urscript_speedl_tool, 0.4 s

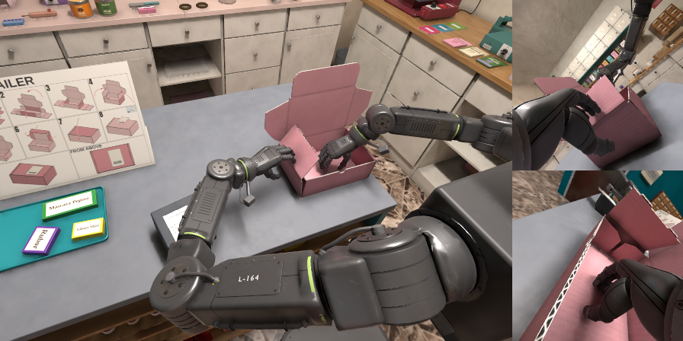R 276 670 616, 0 100 0, -98 0 -20, 34, tips 12 16 105, 18 62 106, 3 62 105, -11 62 102, -24 64 91. L 112 601 546, 59 71 37, -60 70 -38, 51, tips 12 -8 105, 18 -69 105, 4 -73 106, -11 -71 102, -23 -73 92. Base. Camera 685, 4 75 66, 100 -5 0

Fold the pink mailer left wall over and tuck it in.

speedl(in_tool([-0.001, -0.001, 0.000, 0.00, 0.00, 0.00]), a=5) # right
rq_move(195) # right
set_thumb([0.000, 0.000, 0.000]) # right
set_index([0.000, 0.000, 0.000]) # right
set_middle([0.000, 0.000, 0.000]) # right
set_ring([0.000, 0.000, 0.000]) # right
set_little([0.000, 0.000, 0.000]) # right
speedl(in_tool([0.012, -0.053, 0.060, -0.12, 0.04, 0.03]), a=5) # left
rq_move(93) # left
set_thumb([0.000, 0.000, 0.000]) # left
set_index([0.000, 0.000, 0.000]) # left
set_middle([0.000, 0.000, 0.000]) # left
set_ring([0.000, 0.000, 0.000]) # left
set_little([0.000, 0.000, 0.000]) # left
set_base([0.000, 0.000, 0.000])
